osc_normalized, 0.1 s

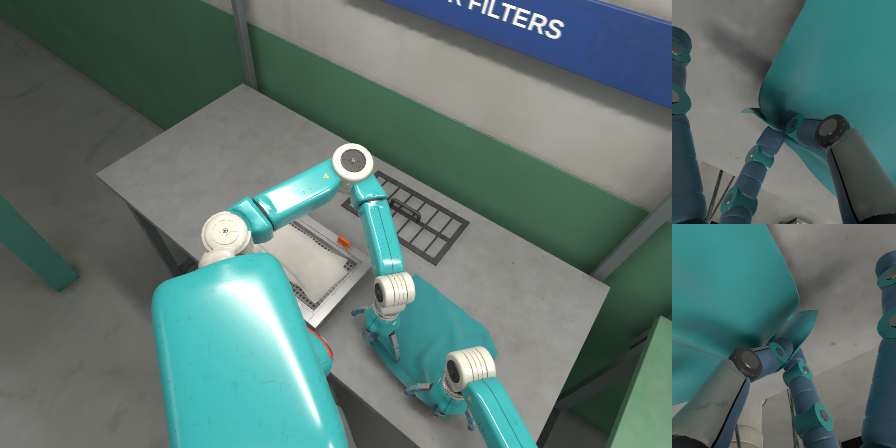R 371 -139 42, -12 -7 -99, -76 -63 14, 0, tips 0 -1 124, 75 0 122, 0 6 128, -75 0 122. L 310 71 39, -14 -2 -99, 94 30 -13, 0, tips 0 5 123, 76 0 122, 0 -8 123, -78 0 121. Base. Camera 69 -265 1030, 23 56 -80, 93 -37 0

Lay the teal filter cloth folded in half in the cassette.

[-0.039, -0.012, -0.025, 0.000, 0.000, 0.000, 0.99, 0.000, 0.000, 0.000, 0.000, 0.000, 0.000, 0.000, 0.000, 0.000, 0.000, 0.000, 0.000, -0.043, -0.010, -0.027, 0.000, 0.000, 0.000, 1.00, 0.000, 0.000, 0.000, 0.000, 0.000, 0.000, 0.000, 0.000, 0.000, 0.000, 0.000, 0.000, 0.000, 0.000, 0.000]
